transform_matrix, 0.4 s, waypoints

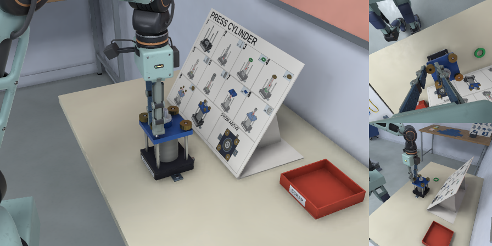R 366 257 955, -1 0 -100, -9 100 0, 26. Base. Camera 256 -566 1474, 17 83 -54, 98 -21 -1
matrix: -0.996 -0.090 -0.007 0.366 -0.090 0.996 -0.001 0.257 0.007 -0.001 -1.000 0.955; gripper: 0.026
base: 0.000 0.000 0.000

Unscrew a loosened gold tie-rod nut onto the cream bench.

matrix: -0.994 0.106 -0.005 0.365 0.106 0.994 0.002 0.299 0.005 0.001 -1.000 1.005; gripper: 0.000
